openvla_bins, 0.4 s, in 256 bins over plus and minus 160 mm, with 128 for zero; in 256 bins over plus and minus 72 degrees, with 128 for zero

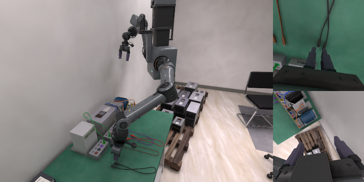R -127 -322 1403, -14 92 37, -74 -34 58, 94. L -121 402 868, -17 85 50, -29 44 -85, 19. Base. Camera 817, -2 -89 -45

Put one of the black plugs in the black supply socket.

128 128 128 128 128 128 255 130 153 140 128 129 128 53 128 128 128
